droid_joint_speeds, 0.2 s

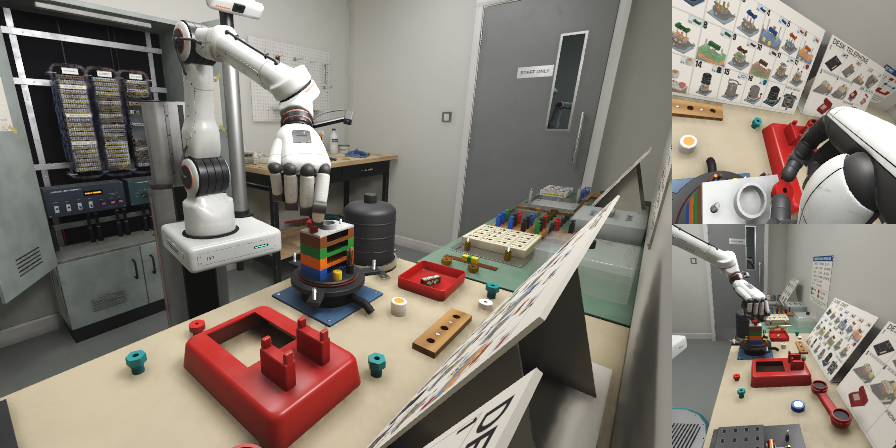R joints -9 -3 117 -49 46 50, 601 12 168, 2 -1 -100, 87 -49 3, 8, tips 25 46 154, 25 87 157, 9 63 94, -14 59 83, -31 58 76. Torso joints 465. Base. Camera 1123 -361 361, -74 61 -29, 63 77 1

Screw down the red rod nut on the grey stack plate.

[-0.37, 0.42, -0.46, -0.79, 1.43, 1.30, 1.00, 0.001, 0.007, -0.005, 0.000, 0.000, 0.000, 0.000, 0.003, -0.005, 0.000, 0.003, -0.005, 0.000, 0.000, 0.000, 0.000, 0.000, 0.000, 0.00]
